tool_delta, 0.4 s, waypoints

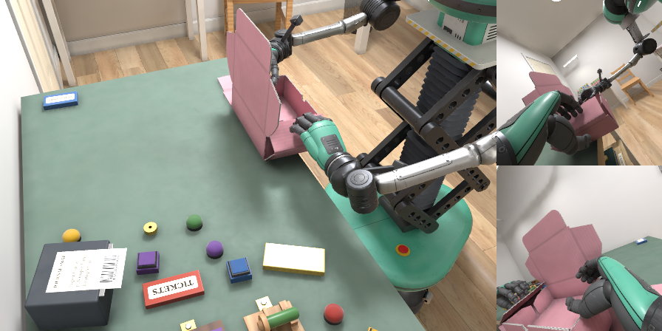R 37 606 976, 12 24 -96, -90 -39 -21, 42, tips 20 21 124, 21 78 126, 4 78 125, -10 81 122, -27 82 109. L 138 614 746, -25 68 69, 24 74 -63, 44, tips 15 -18 124, 21 -77 126, 4 -77 126, -13 -77 122, -28 -80 109. Base. Camera 1482, 0 68 74, 100 0 0

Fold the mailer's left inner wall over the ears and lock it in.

R490496503500501501504t495496500i500500500m500500500r498497500l500499500 L504481524480500499504t500503500i500498500m500498500r500498500l500498500
